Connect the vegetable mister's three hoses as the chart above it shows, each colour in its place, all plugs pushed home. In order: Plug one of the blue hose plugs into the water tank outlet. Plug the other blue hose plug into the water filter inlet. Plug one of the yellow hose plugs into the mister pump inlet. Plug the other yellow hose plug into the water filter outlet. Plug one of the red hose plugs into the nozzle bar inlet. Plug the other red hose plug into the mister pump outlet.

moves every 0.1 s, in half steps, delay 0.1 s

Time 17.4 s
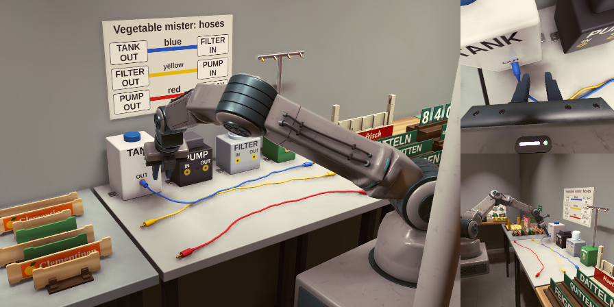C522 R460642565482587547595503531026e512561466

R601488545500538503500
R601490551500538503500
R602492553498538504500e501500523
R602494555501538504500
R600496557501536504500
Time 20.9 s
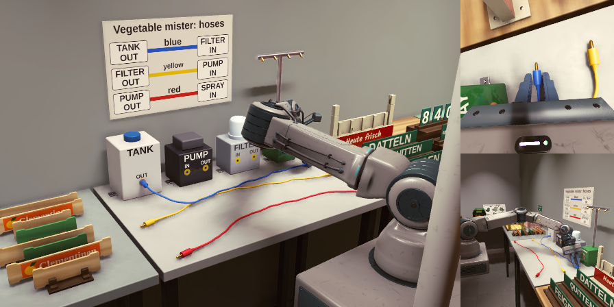C522 R568660628541586531542512410018e524592526

R508508485478500490500
R507506486484500493500
hold
R505504496497500500500
R503504497498500501482
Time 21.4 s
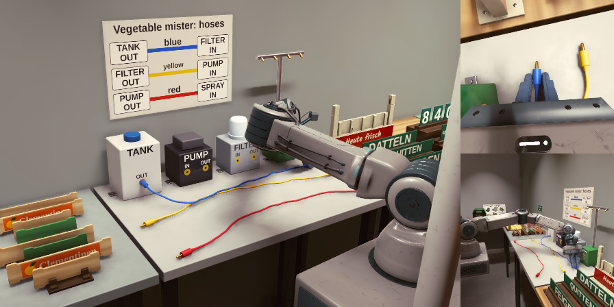C522 R569660626545586522543501410018e526593528

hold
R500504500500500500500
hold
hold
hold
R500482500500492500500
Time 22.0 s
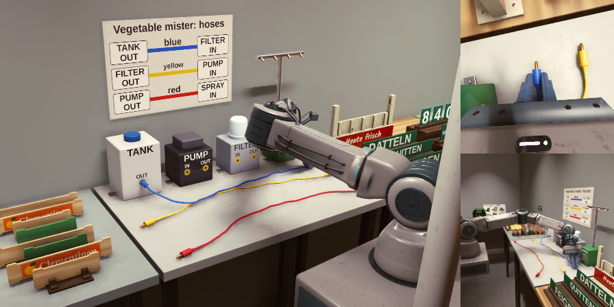C522 R569660626545586522543500410014e526593528

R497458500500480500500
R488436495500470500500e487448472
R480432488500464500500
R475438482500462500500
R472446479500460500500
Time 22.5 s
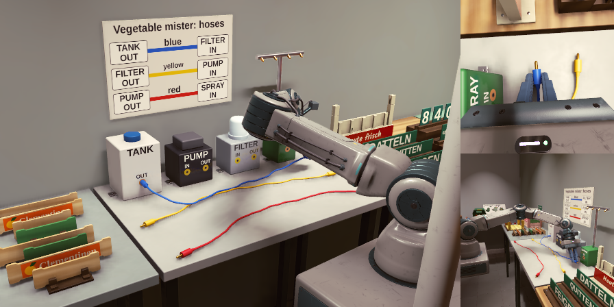C522 R566648624539587531562500422015e523579520

R467458476500460500500
R461466473500460500500
R459474467500460500500
R456480464500460500500
R452486462499460498500e505444454
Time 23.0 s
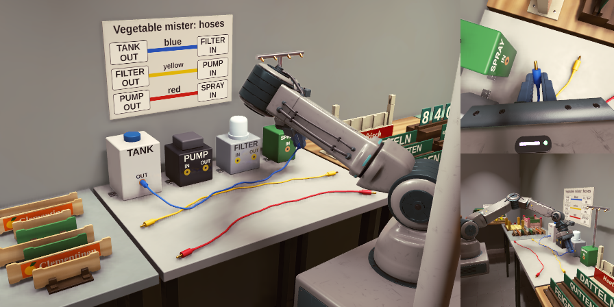C522 R557638617525586544586500449014e523561508

R451490460499460498500e509446455
R448494460500460500500e518442459
R448496457500460500500
R447500459500460500500
R445504460498460501500
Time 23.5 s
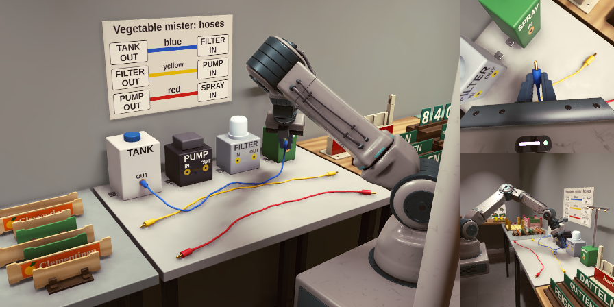C522 R543636606509586550599499484014e528546498

R446506464498460501500
R449508467500460500500
R447514471500460500500
R447518477500460500500e539476515
R447524484500460500500
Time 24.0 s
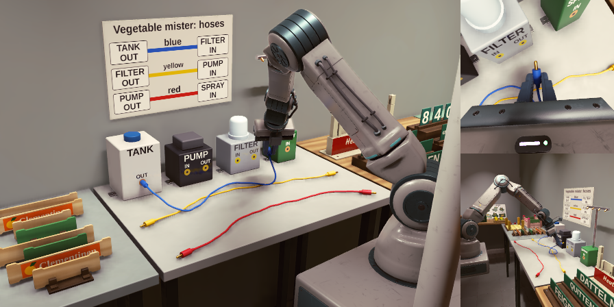C522 R531638598492586550599499516014e537537497

R448530491500462500500
R453536503498464501500
R461540512498468501500
R472536516500476500500
R482528515500484500500
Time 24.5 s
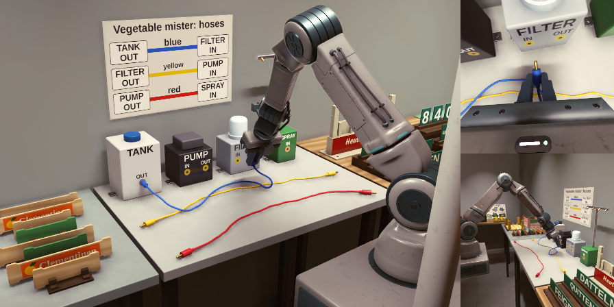C522 R518647596477587544588500548014e545536507

R489514509
hold
hold
hold
R498502504493500495500
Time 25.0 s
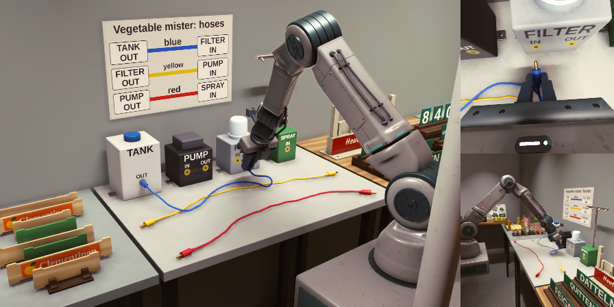C522 R515650598473587542584500554014e546539511

R498502507485500492500
R494502508474500485500
R495502510469500482500
R496502508469500479500
R498500507475500482500
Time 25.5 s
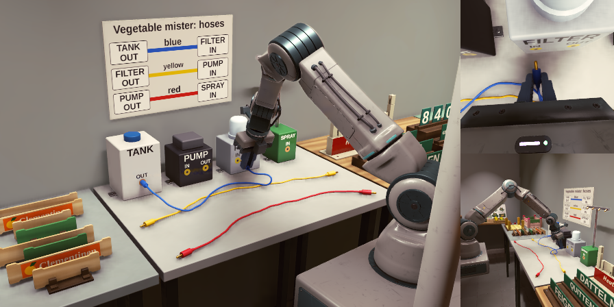C522 R515651600484596525584500554014e534550512

R498500504481500487500
R498500504486500493500
R500500503492500496500
hold
hold
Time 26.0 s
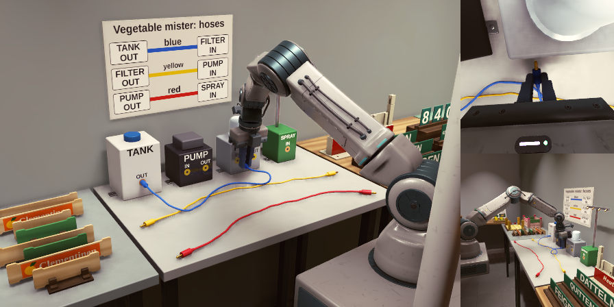C522 R514651601493599512584500554014e533556516

hold
R495500507
R492500512e493512504
R490500513
R492500512503500500500
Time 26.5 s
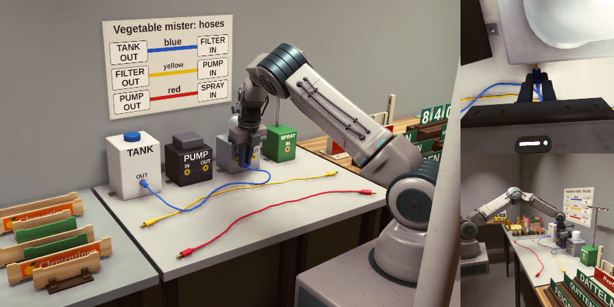C522 R513651603493599512584500554014e532557517

R493500511
R493500511
R490500513
R490498516
R487498519503500503500
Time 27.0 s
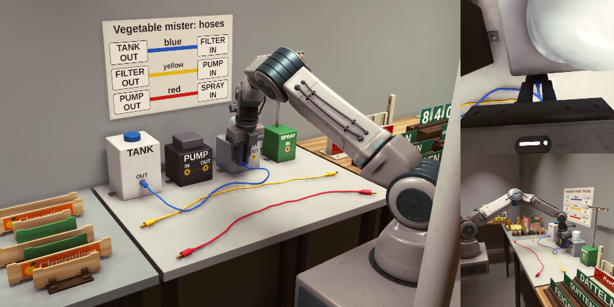C522 R512651606493599512584499554014e531559518

R487498519
R485498523505500503500
R482498525507500505500
R482498528
R482498528510500505500
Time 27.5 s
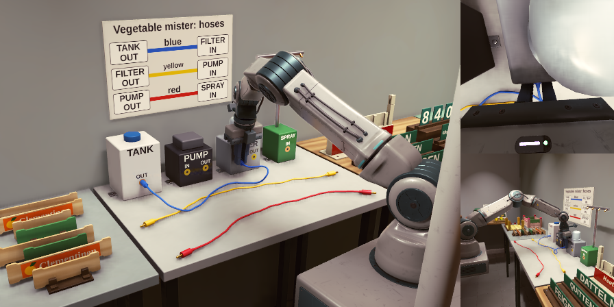C522 R511650607493599511584500554014e532562521

hold
R484498524
R490500513507500505500
R497500503505500503500
R502502496
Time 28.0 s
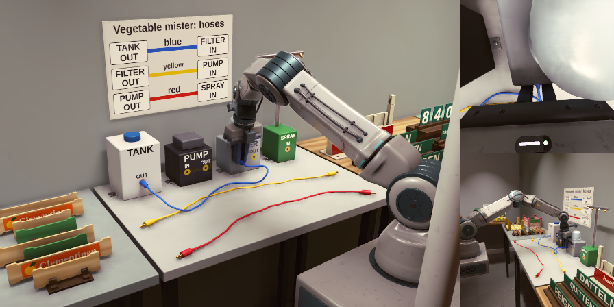C522 R510650608493599512584500554014e532561520

R505502490501500502500
hold
hold
R502498499500500500500 B500500500
hold
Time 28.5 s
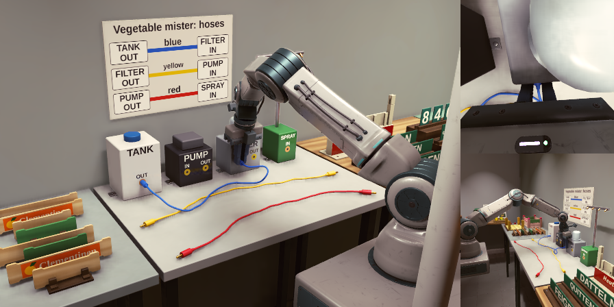C522 R510650608492599513584500554014e532560520

hold
hold
hold
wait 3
R502500499500500500512
hold
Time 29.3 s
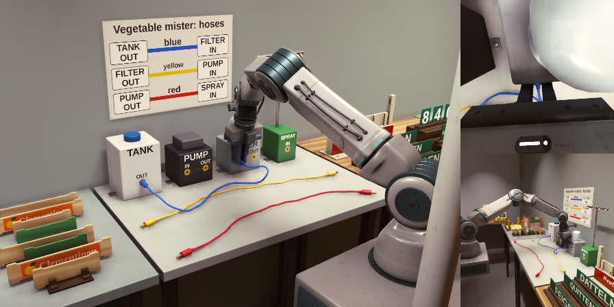C522 R510650608492599513584500554014e532560520

hold
R504494492503498503500
R510486478508494506500
R510476463515488511500
R504472452521480516500
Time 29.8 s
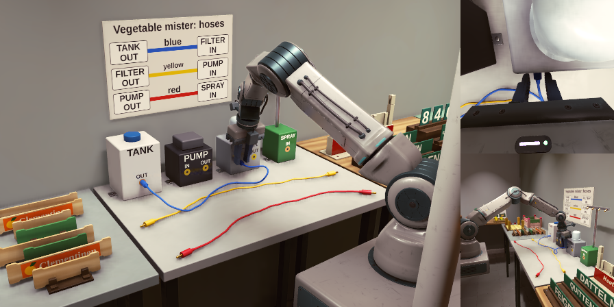C522 R512649605488598517583500556026e533556517

R493472446521474516500
R485472442520470514500
R474478438516468513500
R465482438510466512500
R460486437508464512500
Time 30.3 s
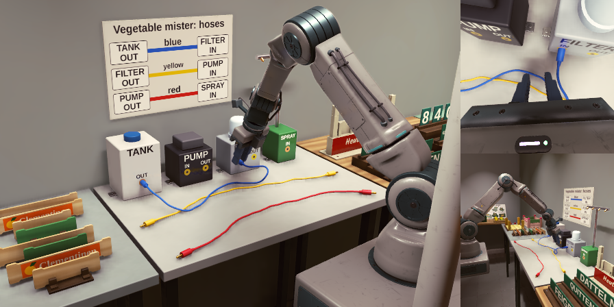C522 R508642590470591528566499575026e544536507

R455488438506462510500e532472488
R451490436504460507500e521482490
R446494436502460506500
R447496437501460504500
R446498439500460503500
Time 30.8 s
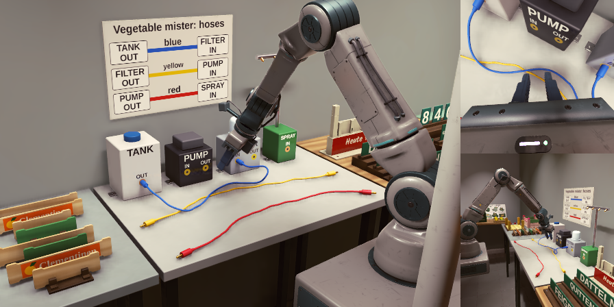C522 R495639571454587516533500594026e552529504

R443498438501460502500
R441500437501462502500
R441500437498462501500
R443502438498460501500e476512494
R442504441500460500500e474514494
